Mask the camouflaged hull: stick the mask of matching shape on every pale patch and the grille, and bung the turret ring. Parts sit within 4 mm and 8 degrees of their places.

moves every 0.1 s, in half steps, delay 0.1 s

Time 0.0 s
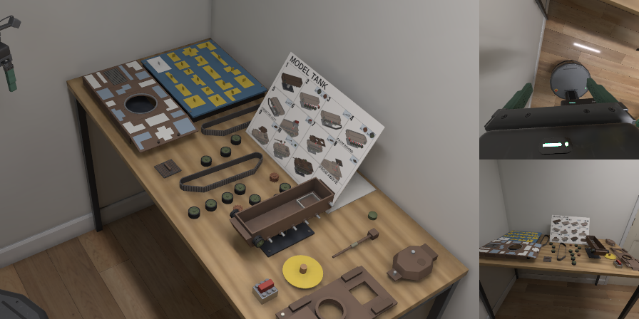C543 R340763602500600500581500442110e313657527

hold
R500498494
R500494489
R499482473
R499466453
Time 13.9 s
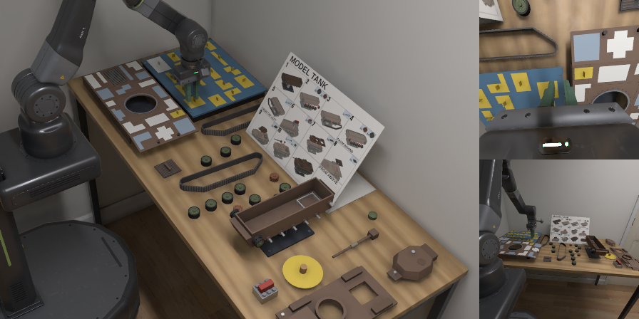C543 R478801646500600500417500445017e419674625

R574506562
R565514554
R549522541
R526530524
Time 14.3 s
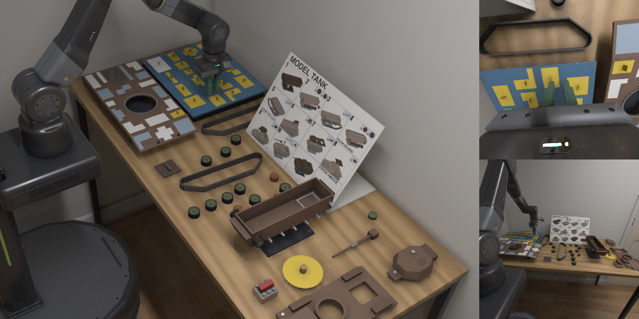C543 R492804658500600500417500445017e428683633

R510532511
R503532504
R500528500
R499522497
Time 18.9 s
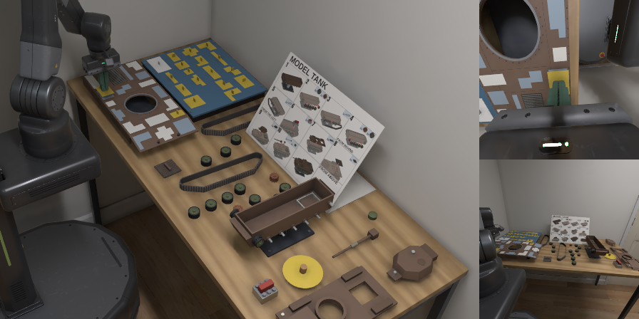C543 R401805655500600500417500445001e378662626

hold
hold
hold
R500504500
R500510500
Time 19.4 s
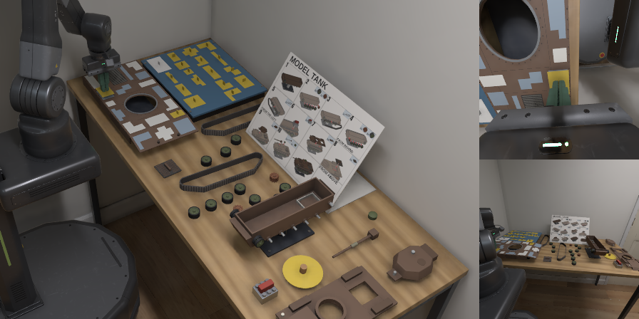C543 R402805655500600500417500445001e378662627

R501514498
R501514498
R501510498
R501506498
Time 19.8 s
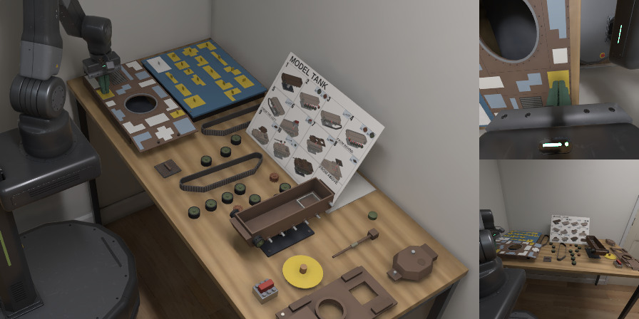C543 R402808655500600500417500445001e379663630

R501504498
hold
hold
R501500498
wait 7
R501500498500500500516
R501502498
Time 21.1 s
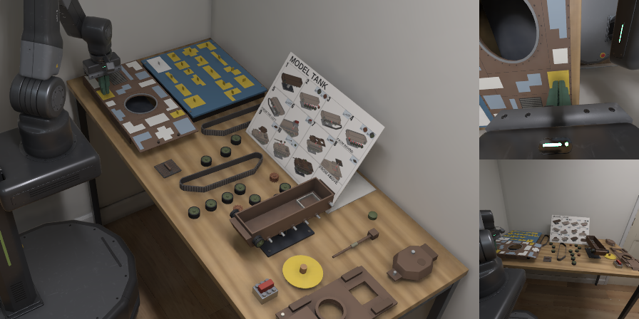C543 R402808655500600500417500445001e379663630

hold
hold
hold
R500492500
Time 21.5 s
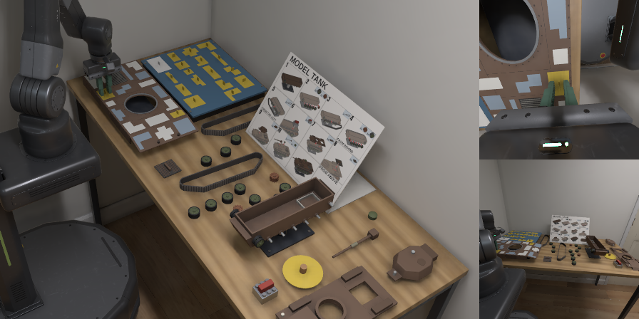C543 R402809655500600500417500445017e379664630

R500484500
R507474503
R519470511
R542474527
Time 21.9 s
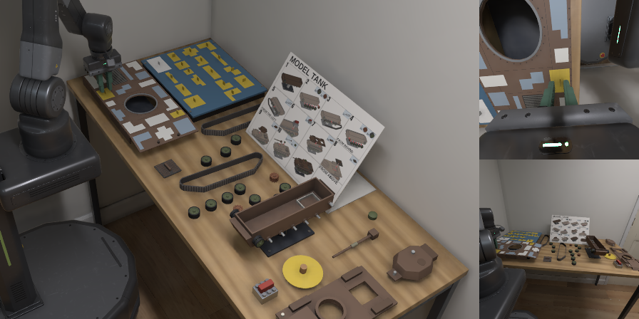C543 R403805656500600500417500445017e378662627

R568482544
R588490556
R600496564
R604500566
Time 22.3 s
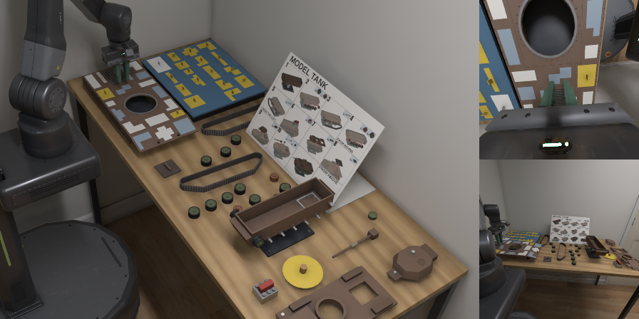C543 R421801668500600500417500445017e387665631

R604500566
R602502565
R598504563
R587512555
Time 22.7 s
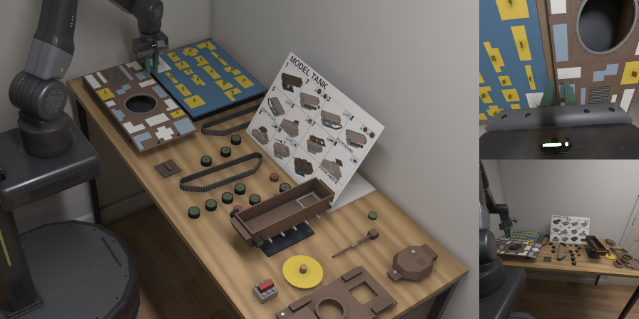C543 R443802682500600499417499445017e400673641

R570522545
R542530527
R519534511
R505534503
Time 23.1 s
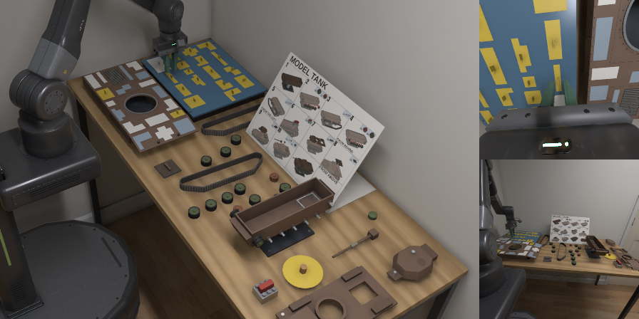C543 R453807688500600499417499445017e406679647

R500530500
R499522497
R499514497
R499506497
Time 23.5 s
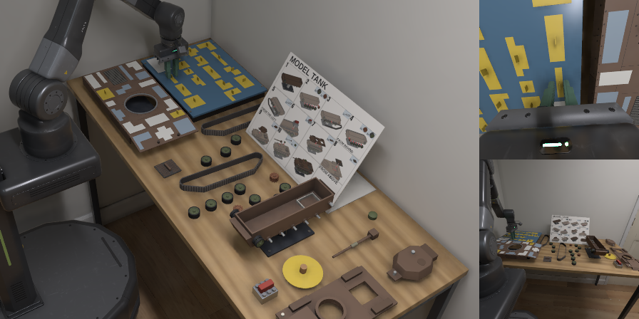C543 R454813689500600500417500445017e409683650

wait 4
R498498499
R496498498
hold
hold
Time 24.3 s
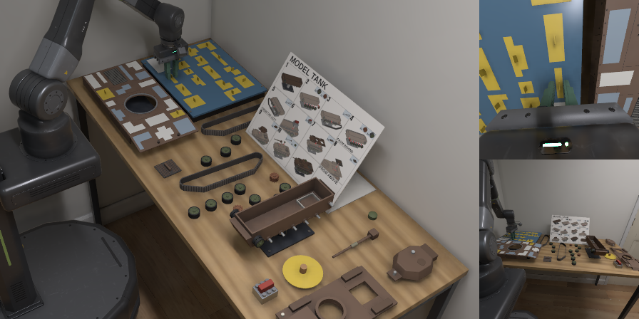C543 R453814689500600500417500445017e409683651

R501498498500500500483
hold
hold
hold
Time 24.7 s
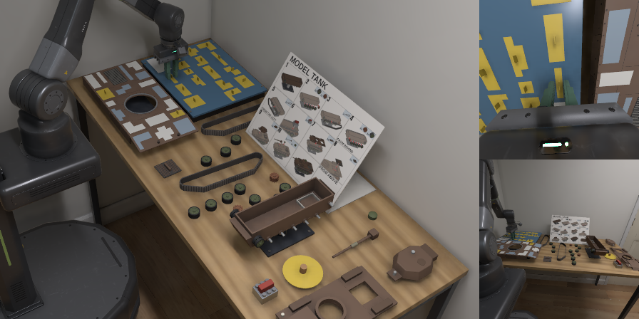C543 R453814689500600500417500445001e409683651

hold
R497498496
R494496495
R488494492
R485492490
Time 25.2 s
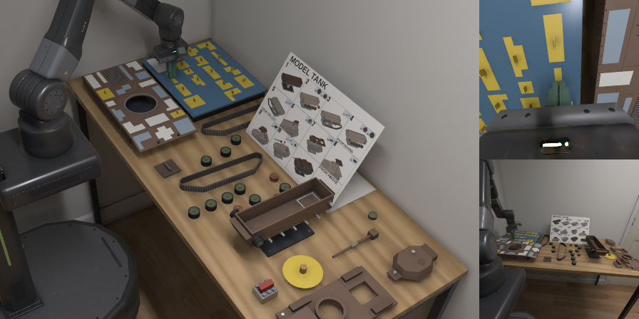C543 R453814689501600500417500445001e408682650

R486490489
R490494493
R492496494
R492494494
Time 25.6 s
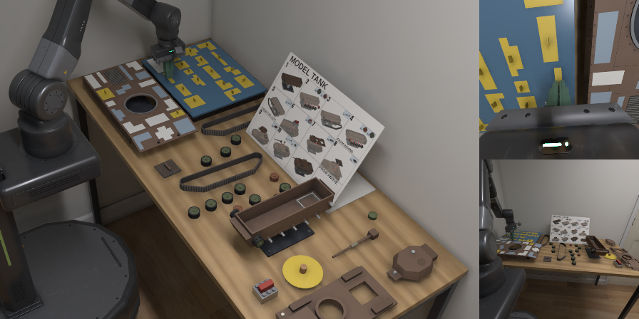C543 R451812687500600500417500445001e407681649

R495486493
R495476496
R493464497
R486452498
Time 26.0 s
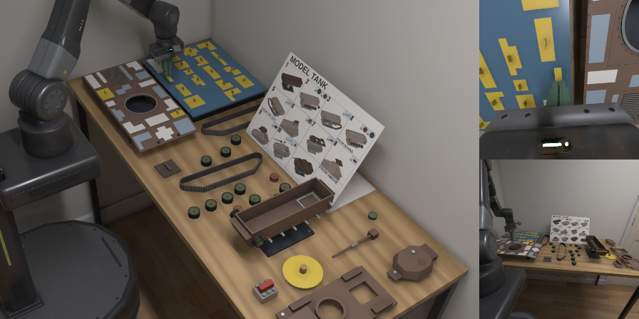C543 R450810686500600500417500445001e406679648

R463450493
R433458488
R404474483
R385488480
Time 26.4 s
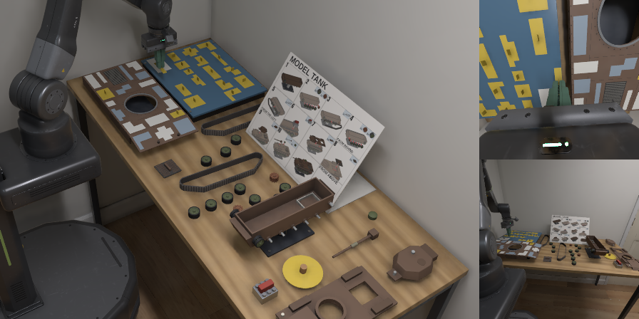C543 R442800685500600500417500445001e398672641

R377498478
R375500478
R379500479
R385504480
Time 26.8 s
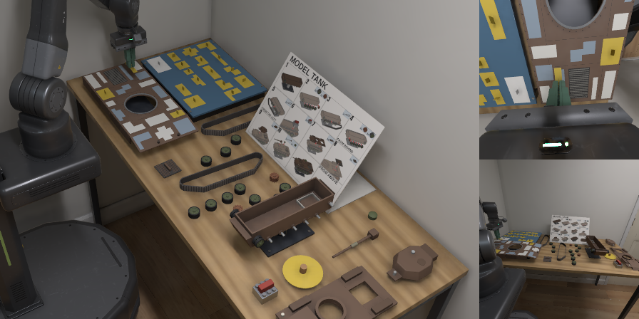C543 R416799681501600500417500445001e384666636

R406510483
R435514488
R465516494
R486516498
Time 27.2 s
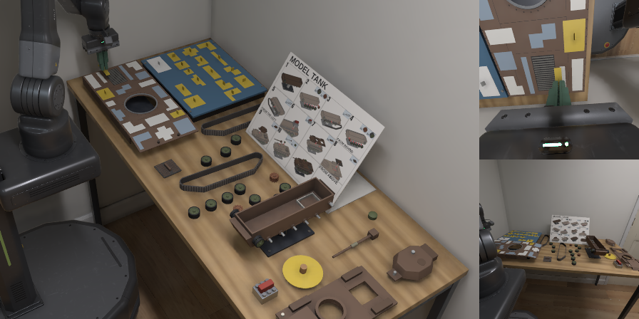C543 R396801678501600500417500445001e375664633

R498514499
R501510498
R501506498
hold
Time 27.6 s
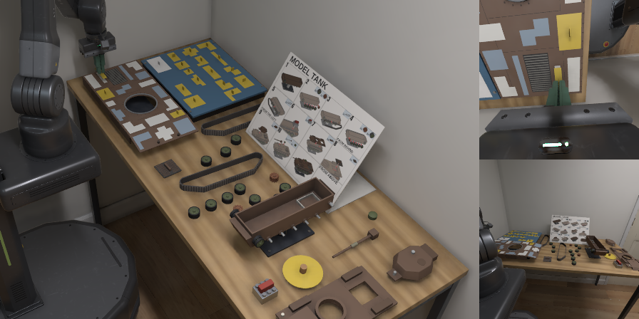C543 R395804678500600500417500445001e374665636

hold
R501500498
R501508498
R502516496
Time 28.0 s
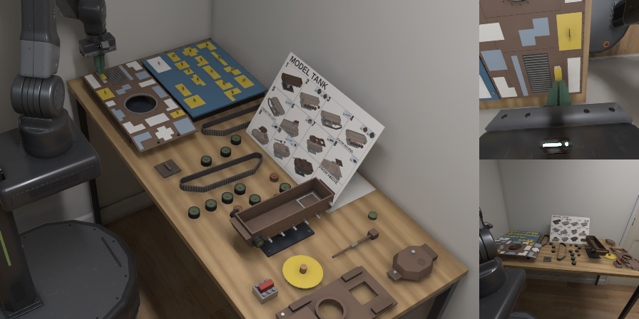C543 R395805678500600500417500445001e374666637

R501518498
R501516498
R501512498
R501508498
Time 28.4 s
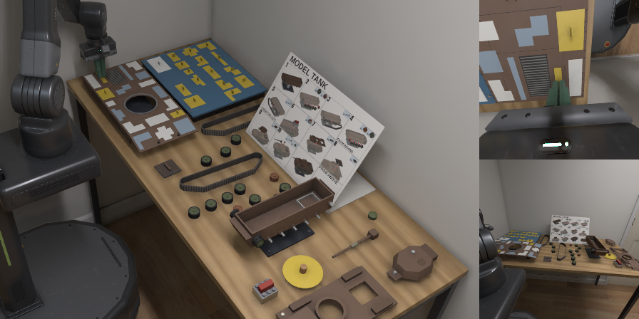C543 R395808678500600500417500445002e375668640

R501506498
hold
hold
R501500498
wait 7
R501500498500500500516
R501502498
R501504498
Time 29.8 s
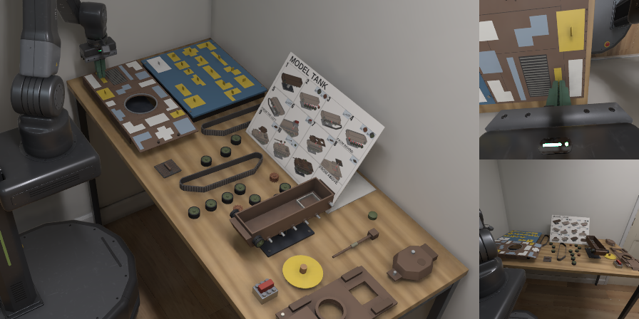C543 R395808678500600500417500445001e375668640

hold
R501498498
R501490498
R503482499
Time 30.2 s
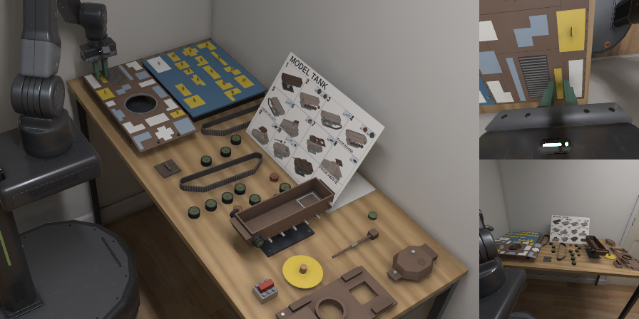C543 R395809678500600499417500445017e375668641

R508474502
R519470507
R544472519
R571480532
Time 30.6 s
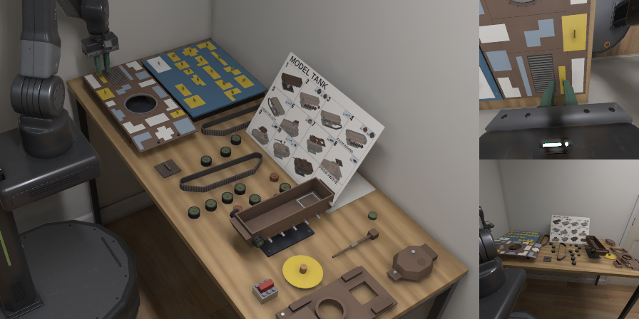C543 R398803679500600500417500445017e375666636

R594490541
R606496547
R609500550
R609500550
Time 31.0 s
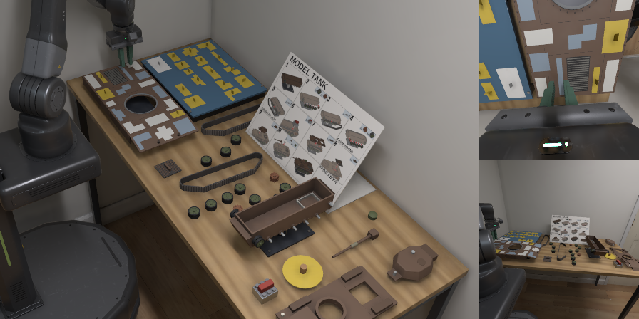C543 R418801689500600499417499445017e384669641

R610500549
R610500549
R608500548
R604504546
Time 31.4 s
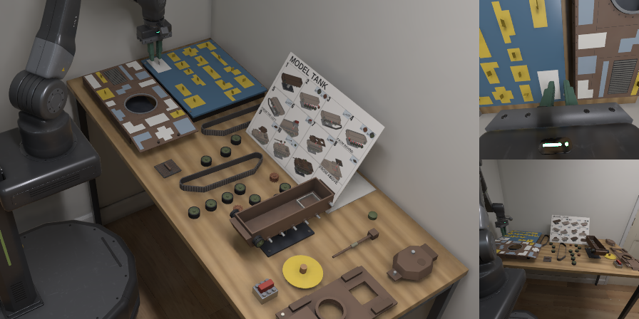C543 R442802700500600499417499445017e397677649

R590512539
R571520532
R544526519
R521532508503500499500
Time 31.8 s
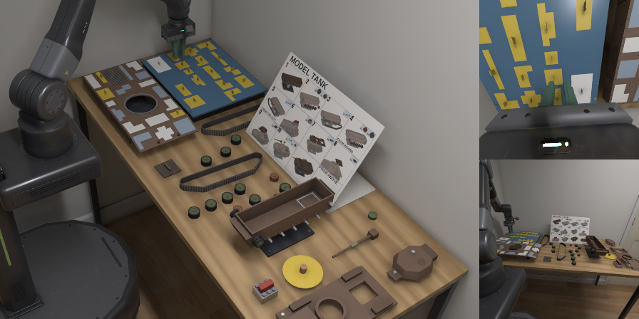C543 R460805708500600499417499445017e409687656

R506532501
R501530498
R498522499
R498514499
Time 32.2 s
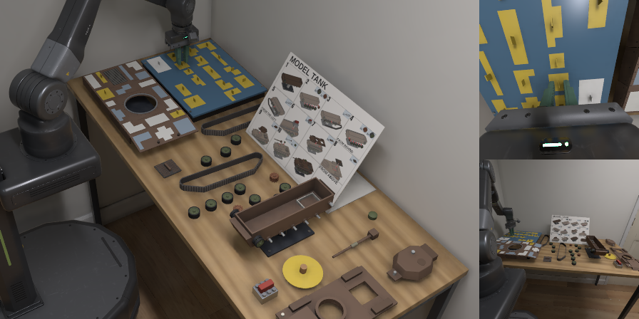C543 R461812709500600500417500445017e412692660

hold
R499500497
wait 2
R499498497500500500483
hold
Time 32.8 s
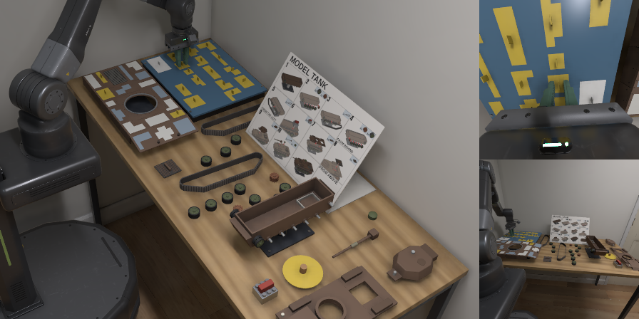C543 R461813709500600500417500445017e412692660

hold
hold
R499498497
hold
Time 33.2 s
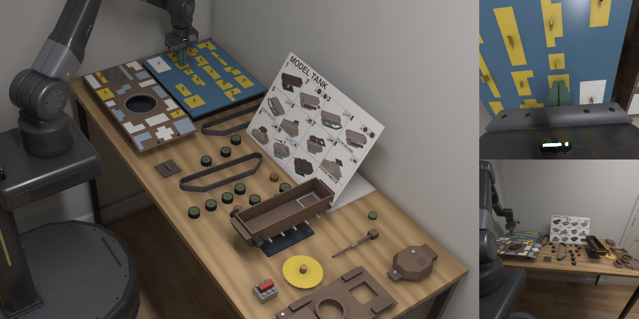C543 R461813708500600500417500445001e412692660

R501496498
R499484497
R497468496
R492452494
R481444484
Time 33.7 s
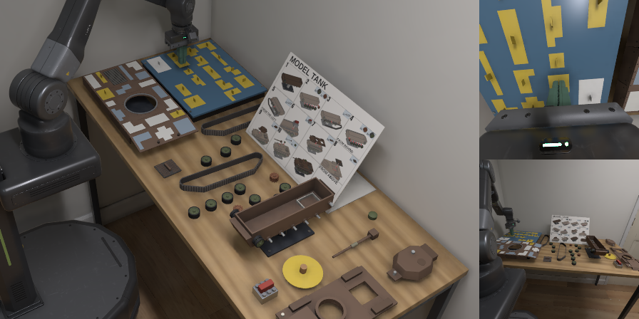C543 R461809708500600500417500445001e411689657

R458450467
R436464449
R418480436
R409494427
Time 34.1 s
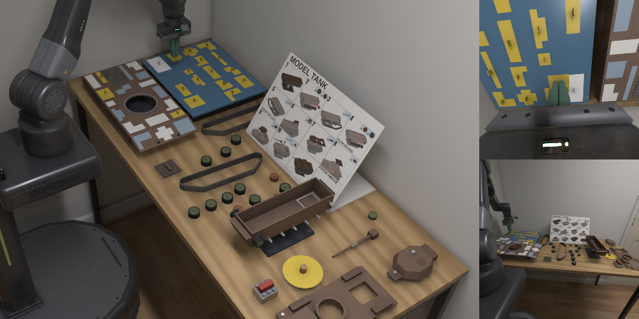C543 R453800702500600500417500445001e405681651

R409502427
R417506433
R438510450
R460514467
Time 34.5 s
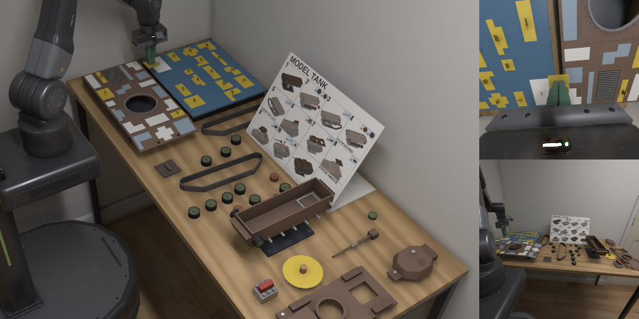C543 R432801686500600500417500445001e393671641

R481516484
R495516493
R499514497
R500508500
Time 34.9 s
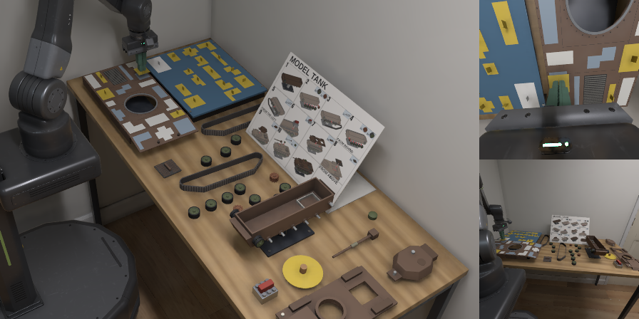C543 R429804683500600500417500445001e393671642

hold
R499500497
hold
hold
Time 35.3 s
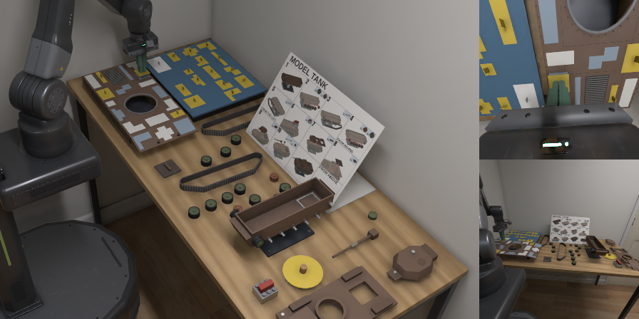C543 R429805683500600500417500445001e393672642

R501504498
R502512496
R502516496
R501514498
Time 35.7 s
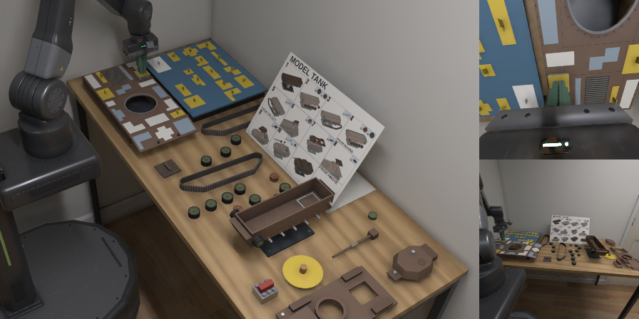C543 R429806683500600500417500445001e393672643

R498510499
R499506497
hold
hold
R500500500
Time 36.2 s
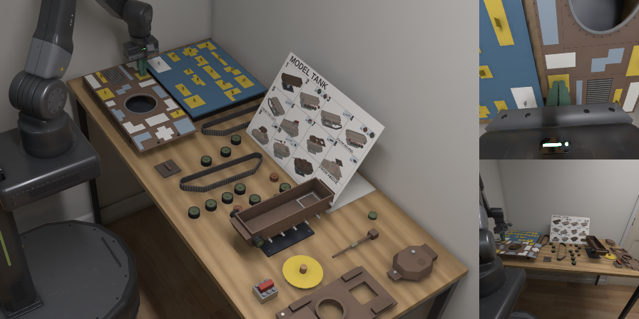C543 R429808683500600500417500445001e394673645

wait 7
R499500497500500500516
hold
R499502497
hold
hold
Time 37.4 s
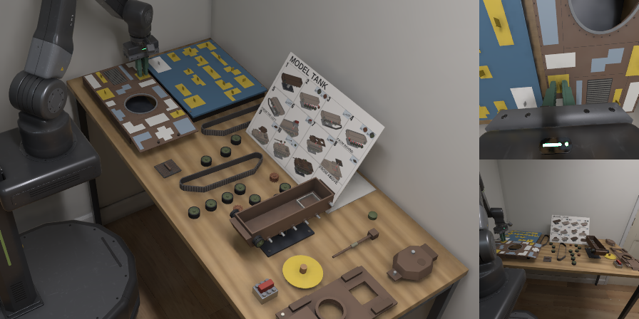C543 R429809683500600500417500445017e394673645

R498500499
R498498499
R499490497
R501482498
R507472503
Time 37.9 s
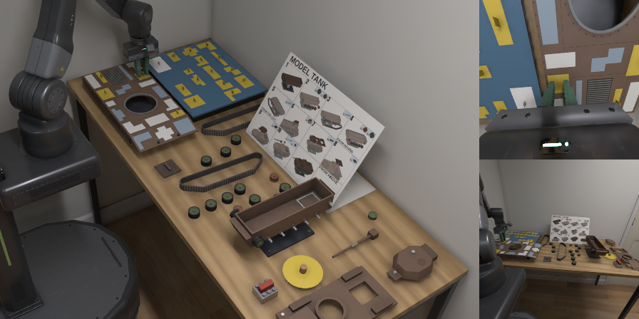C543 R429808683500600500417500445017e394673644

R517468510
R541472526
R564480542
R582490555
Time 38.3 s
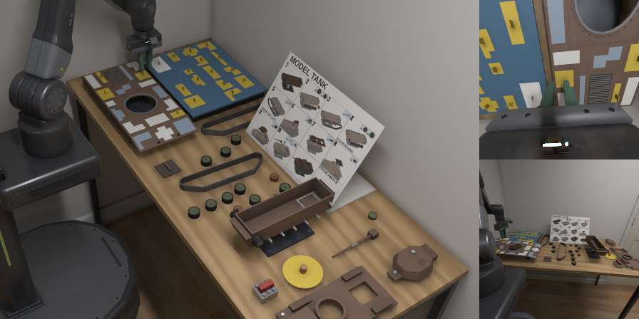C543 R435802688500600500417500445017e396673644

R594496563
R598498565
R598500565
R598500565
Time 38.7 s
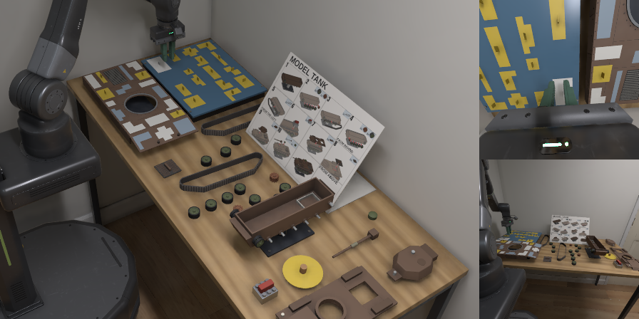C543 R455801701499600500417499445017e408684652

R594504563
R580512554
R564522542
R541528526
